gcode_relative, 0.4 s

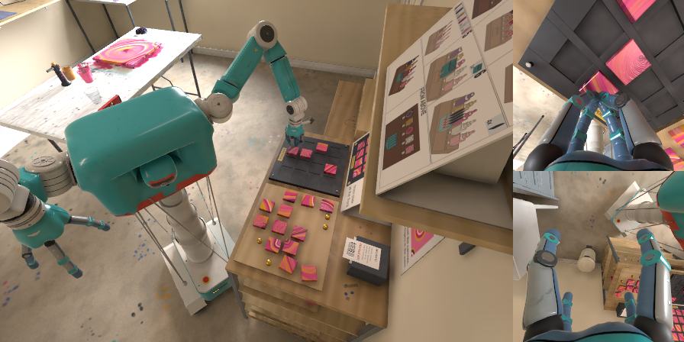R 342 -242 1268, 0 1 -100, 0 100 1, 126, tips 0 -73 123, 72 0 123, 0 72 123, -72 0 123. L 118 589 914, 2 1 -100, 81 59 2, 2, tips 0 8 124, 7 0 125, 0 -8 125, -7 0 125. Base. Camera 775 -26 1781, -55 33 -76, 56 83 -4

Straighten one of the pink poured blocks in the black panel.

T2 G91 G1 X0.6 Y-0.2 Z9.4 A0.0 B1.1 C0.0 S0.0
T2 M100 (thumb) 0.0 -2.2 -0.7
T2 M100 (index) -2.7 0.0 -1.2
T2 M100 (middle) 0.0 2.8 -1.3
T2 M100 (ring) 3.1 0.0 -1.3
